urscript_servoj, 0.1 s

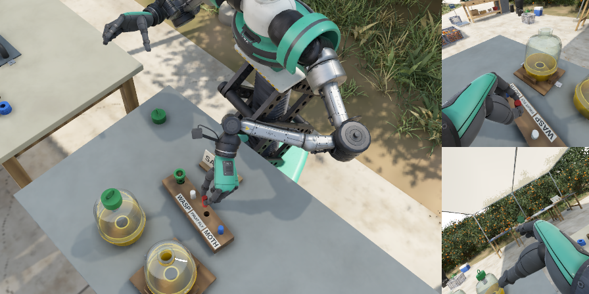R joints 27 38 -15 143 10 -49 102, 497 -90 328, 58 80 -15, 78 -49 40, 96, tips 15 -12 123, 21 106 124, 4 106 125, -13 107 122, -28 104 102. L joints 46 69 -36 122 32 -93 122, 534 362 115, 48 -13 -87, -26 -97 0, 4, tips 15 -33 124, 16 -60 126, 7 -44 67, -10 -40 59, -21 -40 54. Torso joints 224. Base. Camera 815 825 1153, -33 -46 -82, -82 57 1
servoj([0.4633, 0.6635, -0.2610, 2.4966, 0.1673, -0.8579, 1.7759]) # right
rq_move(0) # right
set_thumb([0.015, -0.012, 0.123]) # right
set_index([0.021, 0.106, 0.124]) # right
set_middle([0.004, 0.106, 0.125]) # right
set_ring([-0.013, 0.107, 0.122]) # right
set_little([-0.028, 0.104, 0.102]) # right
servoj([0.8013, 1.2112, -0.6314, 2.1207, 0.5532, -1.6313, 2.1282]) # left
rq_move(245) # left
set_thumb([0.015, -0.033, 0.124]) # left
set_index([0.016, -0.060, 0.126]) # left
set_middle([0.007, -0.044, 0.067]) # left
set_ring([-0.010, -0.040, 0.059]) # left
set_little([-0.021, -0.040, 0.054]) # left
set_torso([0.224])
set_base([0.000, 0.000, 0.0000])

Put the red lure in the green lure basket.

servoj([0.4633, 0.6636, -0.2609, 2.4956, 0.1679, -0.8574, 1.7757]) # right
servoj([0.8479, 1.1845, -0.6151, 2.1850, 0.5994, -1.6617, 2.0428]) # left
rq_move(255) # left
set_thumb([0.015, -0.039, 0.123]) # left
set_index([0.016, -0.054, 0.124]) # left
set_middle([0.007, -0.044, 0.066]) # left
set_ring([-0.010, -0.042, 0.059]) # left
set_little([-0.021, -0.040, 0.053]) # left
